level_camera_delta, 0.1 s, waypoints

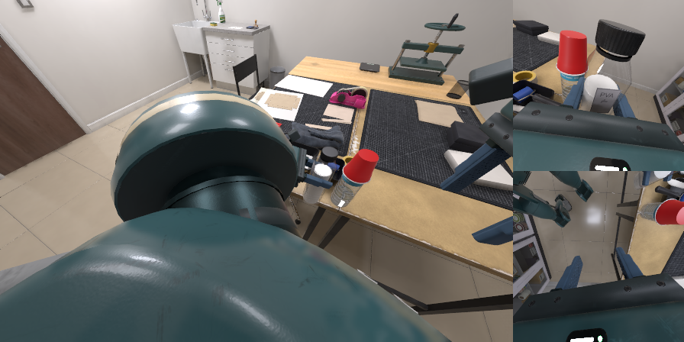R 265 185 108, 1 100 -1, 20 0 98, 62. L 197 369 311, 94 22 -25, -26 0 -97, 46. Camera 1303, 0 74 67, 100 0 0

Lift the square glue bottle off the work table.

R486516524501519500500 L516499445500519500490
